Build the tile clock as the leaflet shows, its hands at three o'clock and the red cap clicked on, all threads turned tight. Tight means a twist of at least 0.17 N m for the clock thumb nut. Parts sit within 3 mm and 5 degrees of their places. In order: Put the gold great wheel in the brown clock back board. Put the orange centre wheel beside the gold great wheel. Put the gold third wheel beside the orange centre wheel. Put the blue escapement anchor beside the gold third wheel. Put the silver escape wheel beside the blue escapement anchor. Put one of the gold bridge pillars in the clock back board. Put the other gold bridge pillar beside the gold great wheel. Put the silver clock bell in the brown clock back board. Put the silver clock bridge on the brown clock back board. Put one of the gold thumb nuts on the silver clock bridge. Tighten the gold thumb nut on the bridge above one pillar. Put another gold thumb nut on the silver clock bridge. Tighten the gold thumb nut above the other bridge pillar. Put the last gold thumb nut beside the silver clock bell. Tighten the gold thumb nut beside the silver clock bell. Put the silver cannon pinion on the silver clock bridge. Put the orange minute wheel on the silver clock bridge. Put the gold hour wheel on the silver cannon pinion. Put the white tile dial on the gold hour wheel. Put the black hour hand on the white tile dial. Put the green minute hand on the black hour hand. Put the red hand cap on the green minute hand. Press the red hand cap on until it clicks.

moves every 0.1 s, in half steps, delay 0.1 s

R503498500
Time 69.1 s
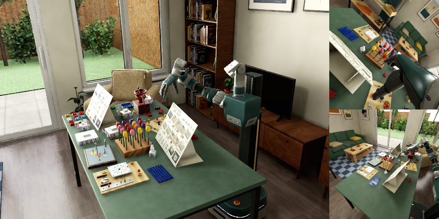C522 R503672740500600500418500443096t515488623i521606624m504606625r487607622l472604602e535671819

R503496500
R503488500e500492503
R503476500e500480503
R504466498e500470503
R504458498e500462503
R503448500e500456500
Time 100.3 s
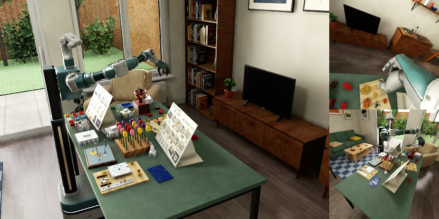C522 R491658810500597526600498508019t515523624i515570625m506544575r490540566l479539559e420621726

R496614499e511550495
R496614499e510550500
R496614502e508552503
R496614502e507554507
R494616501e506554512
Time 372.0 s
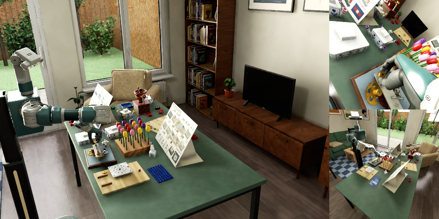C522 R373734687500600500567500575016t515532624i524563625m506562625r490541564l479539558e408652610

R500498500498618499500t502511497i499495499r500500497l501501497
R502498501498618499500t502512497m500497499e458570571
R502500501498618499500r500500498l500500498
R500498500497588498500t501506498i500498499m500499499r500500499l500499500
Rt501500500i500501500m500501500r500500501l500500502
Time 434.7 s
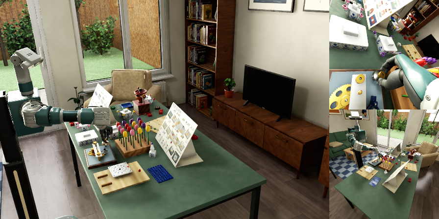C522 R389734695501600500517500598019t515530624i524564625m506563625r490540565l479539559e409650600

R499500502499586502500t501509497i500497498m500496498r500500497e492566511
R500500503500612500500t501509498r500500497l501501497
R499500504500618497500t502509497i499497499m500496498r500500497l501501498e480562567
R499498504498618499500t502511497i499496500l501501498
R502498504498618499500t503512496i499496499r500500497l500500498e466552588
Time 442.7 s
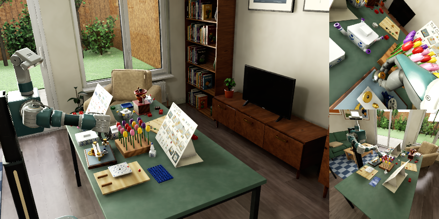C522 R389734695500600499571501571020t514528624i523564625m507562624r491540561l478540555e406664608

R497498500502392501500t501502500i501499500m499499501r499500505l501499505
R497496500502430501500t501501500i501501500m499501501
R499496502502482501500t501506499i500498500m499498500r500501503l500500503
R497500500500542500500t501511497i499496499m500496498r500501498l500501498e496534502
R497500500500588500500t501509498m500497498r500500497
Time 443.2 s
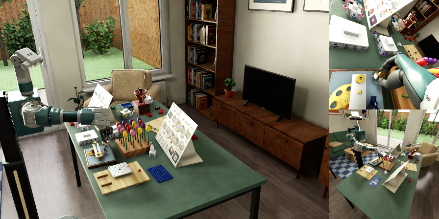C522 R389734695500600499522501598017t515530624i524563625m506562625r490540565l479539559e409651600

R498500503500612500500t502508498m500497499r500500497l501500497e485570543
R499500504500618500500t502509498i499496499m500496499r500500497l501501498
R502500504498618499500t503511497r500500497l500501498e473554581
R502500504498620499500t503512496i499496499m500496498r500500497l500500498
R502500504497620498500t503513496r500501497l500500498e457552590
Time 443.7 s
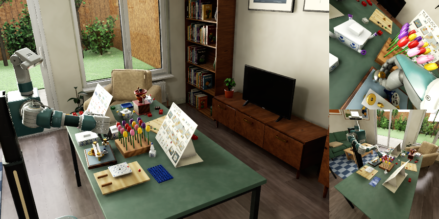C522 R389734694499600500593501537016t514531624i523562625m506561625r490540560l479541555e405667611

R502500501497612498500l500501498
R502498501498572496500i500498499r500501498l500501498
R502498501500530497500l500501498
Rt505513496r500501498
hold
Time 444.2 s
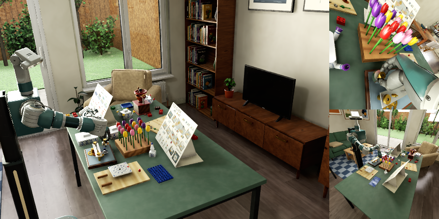C522 R388734695499600500597501475016t513531624i523561624m506561624r490542557l478542551e397677626

Rt504510497m500497499
Rt501503500i500499500m500499500r500500501
R503498502501492498500t499500500i500501500m500501500r500499501
R503498502501454498500t500499500m500502500e523474470
R502500501501412498500m500501500
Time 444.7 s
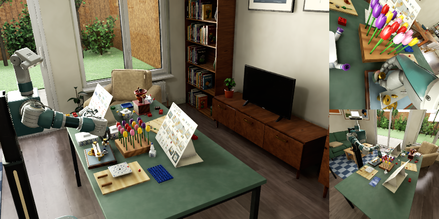C522 R389734695500600500598500480019t512528624i523562624m506562624r490541557l478542551e397677625

R500498497501390498500e544444423
R498498496501384498500
R497498498501382498500e533442414
R497500500500382500500t499502499
R497498500502382501500e519432440
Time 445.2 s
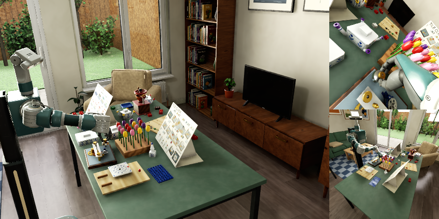C522 R389734695501600499571500570020t513528624i523563624m506563624r490541557l478542551e406664608

R497498500502390501500t502502501i500503501m500499501r500499509l501497509
R500496500504432501500t502503501m500498501
R499496502503482500500t502503501m500501501
R496500499500542500500t501503499i500499500m500499499e497534498
R496500502499588502500t501507498i500496499m500497498r499500498l500501498
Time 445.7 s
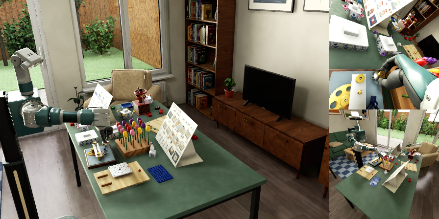C522 R389734695501600500522500598019t515530625i523566625m506563626r491540566l479539560e409652600

R499500504500612500500t501507498m500496498r500500497l500500497e485570543
R500498503498618499500t501508498i500496499m500496499r500500497l501500497
R499498504498618499500t502509497m500497499r500500497l501500497e472556583
R499500504498618499500t504511497i499497499m500497499r500500497
R502498504500618497500t504513496i499497499m500497499r500500497l500500498e458550588
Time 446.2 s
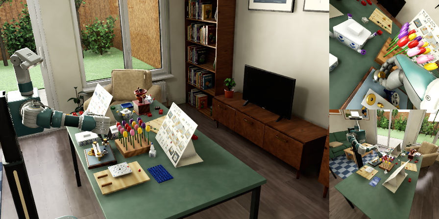C522 R389734694499600500593501537015t512531624i524562625m506560624r490540562l479539556e405668611

R502498504500612497500t504510497m500498499
R502498504498572496500t501503499i500499500m500499500r500500501l500500501
R502498504498522499500t501500500i501501500m500501500
R503498502500460500500t501499500i501502500m500502500
R502498501501412498500t502499500i500503500m500502500e539454444
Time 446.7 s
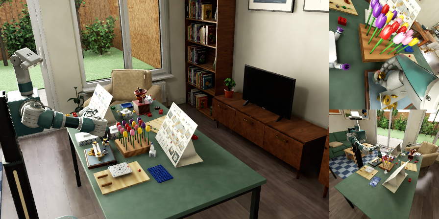C522 R389734695499600500598501480017t510529624i524562624m506561624r490540561l479539555e397677625

R498498499501388498500i500501500
R497498498501384498500e539444415
R497498498503384500500e533442414
R497498500503382500500t500502500
R497498500502382501500e519436438
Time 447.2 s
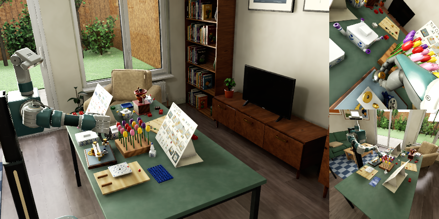C522 R389734695500600500571500570020t513528624i524564624m506562624r490540561l479539556e406665608

R497496500502390501500t502502501i500500501m500499501r500500505l500500504
R499496502503432500500t502504500i500498501m500501501
R499498502503482500500t502504500
R497500500500542500500i499500500m500499500e496532502
R497500500499588502500t502508498i499498499m500496499r500500499l500500499
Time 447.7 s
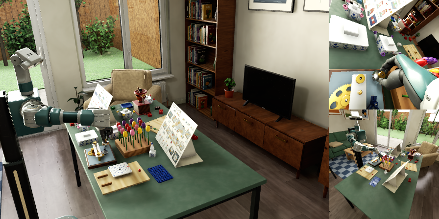C522 R389734695500600499522500598017t514531625i524563626m506563625r490540566l479539560e409653599

R498500503500612500500t502512496i499495498m500494497r500500497l500500497e485568543
R499500504498618499500t503514496i499493498m500493497l501500497
R499498504500618497500i499494498r500500497e472556583
R502498504500618497500t503514496r500500497l501501498
R502498504498618499500m499496499l500500498e457552587
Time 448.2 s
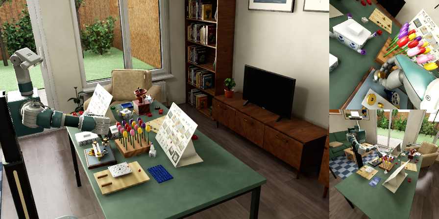C522 R389734694499600500593500536015t513531624i523562625m507560624r491540562l479539556e405668611

R502498504498610499500t503512497i500497499m499497499e458536581
R500498503498572499500t501504499i500499500m500499500r500500501l500500501
R502498501500522497500t501500500i500501500m501501500
R503498502500460497500t501499500i500502500m501501499e519474479
R502498501501412498500t502499500i500503500m500502499
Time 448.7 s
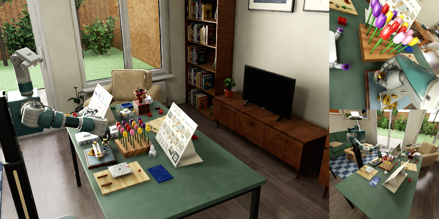C522 R389734695500600500598500480017t512529625i523562625m507561625r491540562l479540556e397676625

R500498500501388498500t502499500m500502500e544440426
R497498498501384498500i500500501
R497498498500382500500i500499500
R497500498500382500500e526440421
R497498500503382500500i500501500m500502501r500500501l500499501
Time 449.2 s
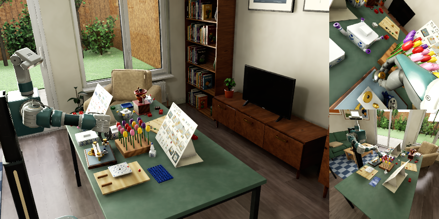C522 R389734695500600499571501570021t514527625i523563625m507563625r491540562l479540556e406664608

R496498502503390500500t501505500m500499501r499500504l500499504
R499496502503430500500t502504499m499500500l500499503
R499496502502482501500t502508498i500497500m499496499r500501501l500500501
R497500500499542502500t501513497i500494499m500494498r500500497l501500497e497530500
R499500502500588500500t501515496i499494498m500494498r500500497
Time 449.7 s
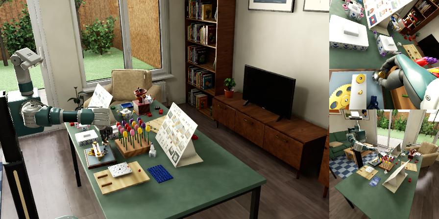C522 R389734695500600499522501598017t515531624i524563625m506562625r490540565l479539559e409651600

R498498503500612500500t502514496i499494498m500494498r500500497e486568541
R499498504500616500500t503514496r500500497l501500497
R501498506498618499500m500494498e472554583
R502498504498618499500r500500497
R502498504498618496500t504515495r500501497l500501498e458552588
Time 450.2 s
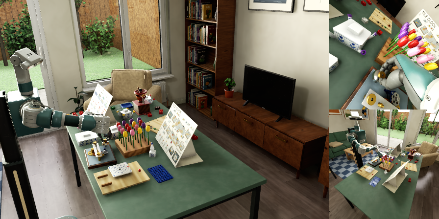C522 R389734694499600500593501536015t514531624i523562625m506560625r490540560l480539554e405667611

R503500502497610498500t503512497i499497499m500497499r500500498
R502498501497572498500t501504499i500499500m500499500r500500501l500500501
R502498501500520497500t501500500i500501500m500501500
R502500501501458498500t501499500i500502500m500501500e519474477
R502500501501412498500t501499500i500503500m500502500
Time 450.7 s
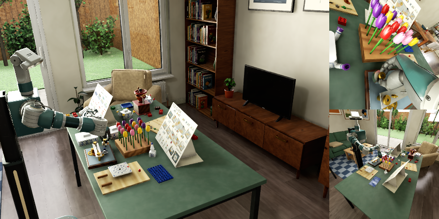C522 R389734695500600500598500480018t513528625i523562625m506561625r491540560l479539554e397677625

R500498500501390498500i500503500m500502500e543442428
R497498498500384500500i500501500m500502500
R496498499500382500500i500499500e533444414
R497498498503382500500i500499500
R497498500503382500500e520434436
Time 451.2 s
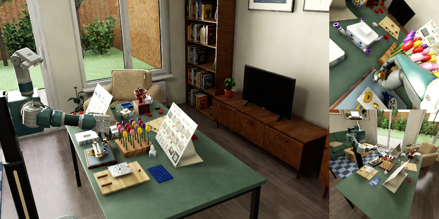C522 R389734695500600499571501570021t514527625i523564625m506564625r491540560l479539554e406664608

R497498500503390500500t501505500i500500501m500498500r500500506l500500505
R499496502503430500500t501504499i500501500m500499500
R499496502502480501500t502508498i500499500m500497499r499501503l500500503
R497500500499540502500t501512496i500496498m500496498r500501498l500501498e497528500
R497500500500588500500t501512496m500495498r500500497
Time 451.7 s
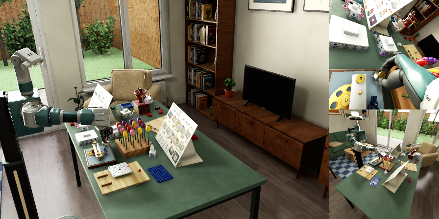C522 R389734695500600499522501598018t515531624i523564625m506562625r490540565l479539559e409652600

R498498503500612500500t502512497i499495499r500500497e485568543
R499498504498618499500t503512497m499495498r500500497l501501498
R502498504498618499500r500500497l501501498e472554583
R502498504498618499500t503514496m500495498r500500497l500501498
R503498502497618498500m500496499r500500497l500500498e458550588
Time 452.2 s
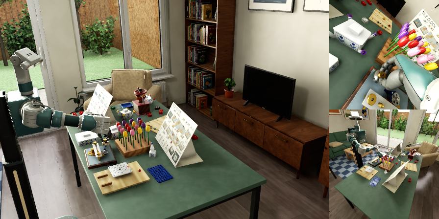C522 R389734695499600500593501536015t514531624i523562625m506560624r490540560l479541555e405667611

R503500502497610498500
R502498501498572496500t504515496r500501498l500501498
R503498500500530497500
hold
Rt506515496r499501499l500500499
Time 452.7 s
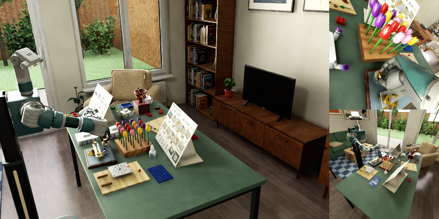C522 R389734695500600500597500475015t513531624i523561625m506560624r490541557l478542552e397677626

Rt504511497m500497499
Rt501504499i500499500m500499500r500501500
R503500502498492499500t499500500i500501500m500501500r501499501l500500501
R503500502500452500500t500499500i500502500m500502500
R502500501501410498500t500499500i500503500m500503500e540454443
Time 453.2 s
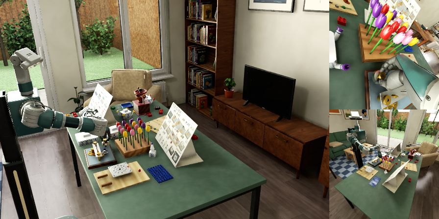C522 R389734695500600500598500480018t512529625i523562625m506561625r491541557l478542552e397677626

R500498497501388498500i500502500m500502500
R498498496501384498500i500499500e539442415
R497498498502382501500t500501499i500499500
R496498499502382501500t500501499e526440421
R496498499502382501500
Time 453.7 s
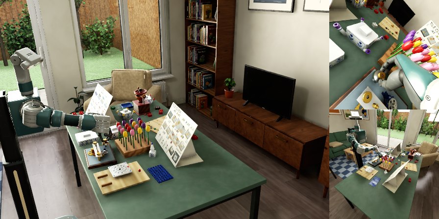C522 R389734695500600499571501570021t513528624i523563625m506564625r491541557l478542552e406665607

R497498500503390500500t502503501i500500501m501499501r499499509l501497507e513424470
R499496502503430500500t502504501i500502501m501497501
R499496502503480500500t502505500i500501500
R496500499500540500500t501505498i500497499m500498499r500501501
R497500500500588500500t502512496i499493498m499496497r500501498l500501498e490568515
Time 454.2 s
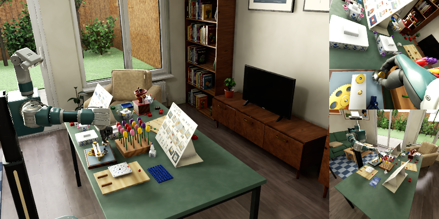C522 R389734695500600500522500598018t514530625i523565625m507562626r490540566l479539559e409651600

R499500502500612500500t502517494i499490497m499493496r500500497l501500497
R499498504498618499500t503518494i499489497m499491496r500500497l501500497e479560568
R502498504498618499500m500493497r500500497l501501498
R502498504498618499500t504519493i498490497m500493497r500500497l500500498e464552590
R503498502498618499500t505520493r500500497l500500498
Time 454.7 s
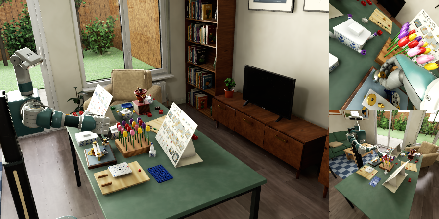C522 R389734695499600500593501536013t513532624i524561625m506559624r490540562l479540555e405668611

R503498502497610498500t504516495i499494498m500496498e455548578
R502498501497572498500t502506499i500498500m500499500r500500501l500501500
R502498501500520497500t501500500i501501500m500501500l500500501
R502498501501458498500t501499500i500502500m500501500
R502500501501412498500t502499500i500503500m500502500e538454446
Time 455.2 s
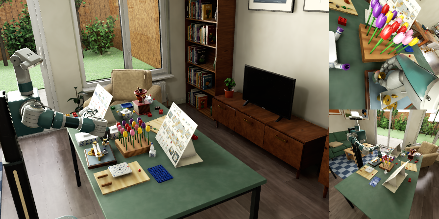C522 R389734695500600500598501480016t511530624i524561625m506560624r490540561l479540555e397678625

R500498500501390498500t502499500m500502500
R498498499501384498500e539444415
R497500498501382498500t499502499
R496498499501382498500e526438423
R496498499500382500500
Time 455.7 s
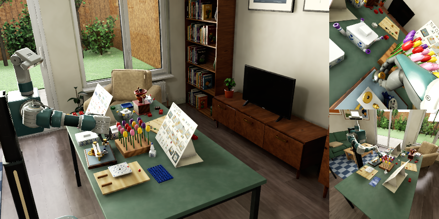C522 R389735695500600500571500570020t513528624i524564625m506562624r490540561l479540555e406666607

R497498500502390501500t502502500i499498500m500499501r500500505l500499505
R499496502504430501500t502504501i499496500m500502501
R499496502503480500500e502480497
R497500500499540502500t501502500i500499500m500499500
R499500502497588500500t502510496i499496498m500494498r500501498l501501498e490562518
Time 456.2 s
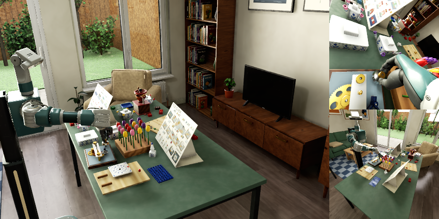C522 R389734695500600500522500598018t514530625i524563626m506564625r490540566l478539560e409653599

R499500502500612500500t503518493i499492497m500490496r500500497e484568545
R500498503500618497500t503519493i498490497m500491496r500500497l501500497
R500498503500618497500t503519493m500492497r500500497l500500497e472556583
R502498504498618499500r500500497
R502498504498618499500t504520493i499491497r500500497l500500498e457552587
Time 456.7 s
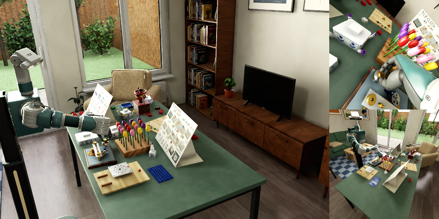C522 R389734694500600500593500536014t513531624i523561625m506560624r490540562l479539556e405668611

R500498503498610499500i499492497m500494498r500500497l501501498
R500498503497572498500
R502498501t506521493i499493498r500501497l500501498
hold
hold
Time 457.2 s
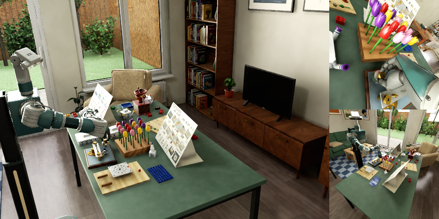C522 R389734694500600500597500475014t512531624i523560625m507560625r491541558l479541553e396678625

R503498502501500498500t504516495i499495498m499495498l500501499
R503498502501492498500t501506498i500498499m500498499l500501500
R503498502501454498500t500499500i500501500m500501500r500500501l500500501e524472473
R500498503500412500500t500499500i500501500m500502500
R500498500500388500500t500499500i500502500m500502500e545442424
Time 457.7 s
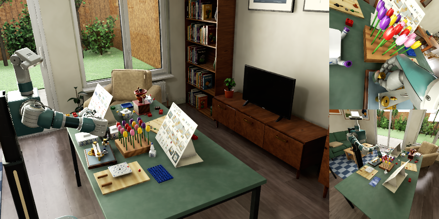C522 R389734695500600500600500495017t513528624i524561625m506560625r491541558l478541552e398677623

R498498499500382500500t500499500i500503500m500503500
R497498498503382500500e534442412
R496498499503382500500t499501499
R496498499502382501500t500501500m500502500r500499502l500499501
R497498500502390501500t502503501i500499501m500498501r499499508l501498507e514426466
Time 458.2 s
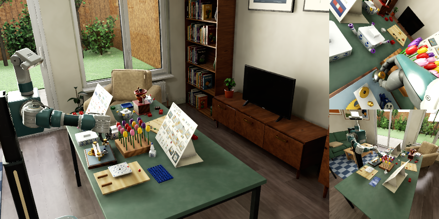C522 R389734695500600499555500583021t512527624i524564625m506564625r491541558l478541553e407663604

R500496500503430500500t503504501i500497501m500496501
R500496503503480500500t502505500i500496500
R497500500500540500500t501507499m500498499l500500501
R497500500500586500500t502514496i499494498m500495497r500501498l500500498e490564515
R499500502500612500500t503522492i498490496m499491495r500500497
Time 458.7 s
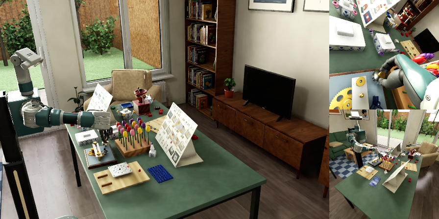C522 R389734695500600499537501593016t513531625i524562626m506562626r490540566l479539560e409656599

R499500504500610500500m499490495l501500497e480556564
R499498504498572499500t505521492i498489496m499490496r500500497
R500496503500530497500t507521493m500491497r500500497l501501497
Ri498490497r500500497
Rt509522493m500492497r500501497l500500498
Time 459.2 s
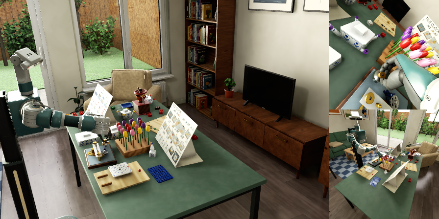C522 R389734695500600500584500554013t511532624i524560625m506559625r490540561l479540555e405667609

Rt506517495i498493498m500494498r500500498l500500499
Rt502506499i499497499m500498499r500500501
Rt499499500i500500499m500501500l500500501
Rt500499500i500501500
Rt500499500i500502500m500502500
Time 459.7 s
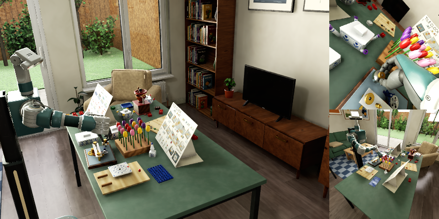C522 R389734695500600500584500554016t510530624i524561625m506560625r490540561l479540554e405667609

Rt500499499i500503500m500503499
R497500500t500499499m500503500
hold
R497500500500494500500
R497500500500462500500
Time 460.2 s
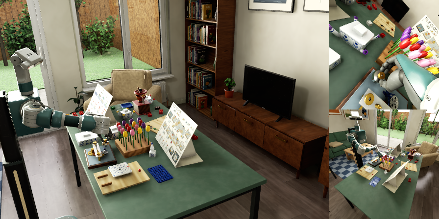C522 R389734695500600500584500554022t510527624i524564625m506564625r490540561l478540555e405667609

R497500500500430500500
R497500498500412500500e517452448
R496498499502414501500t502500500m500501500r500500502l501500502
R499496502503444500500t503500500i500501500m500502500l501499502
R498498503503478500500r500500502l500500502
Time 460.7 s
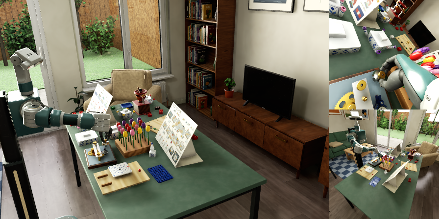C522 R389734695500600500538500593022t511528624i524565625m506564625r490540562l479539556e408659600

Rt502500500r500500502l500500502
Rt502501501i500499501m500498501r500500503l500500503
R498498499500500500500t502503501i500497501m500496501
Rt501504500i500496500m500495500
Rt500505500i500493500m500494500
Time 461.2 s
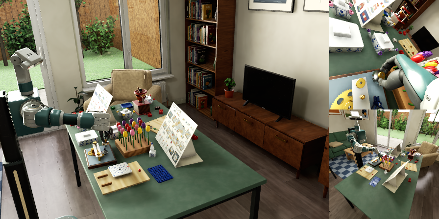C522 R389734695500600500533499594019t515529625i524564626m506563626r490540566l479539560e409657599

Rt500501500i500498500m500494500
Rt501505499i499496499m500497499
Rt502518494i498491496m500493495r500500498l500500498
R497500500t502523491i498489495m500491494r500500497l501500497
R497500500500506500500t502522492i498489496r500500497
R496500502498536499500i498488496m500490496r500500497l501501497e496522512
R498500503497570500500r500500497
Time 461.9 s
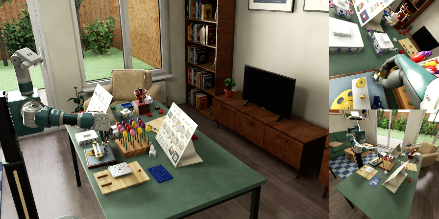C522 R389734695500600500535500594013t515532624i525561625m506559625r490540563l479539557e408658599

R499500502497588500500m499490496r500500497l500500498e486544549
R500500500500586500500t506525491i497488496m499488494r500500497l500500498
R500500500500556497500t508523492i497489497m499488495l500500498
R500500500498524499500t510525491i497489496m499487494r500501497l500501498
Rt512528489i496488495m498486493l500501498
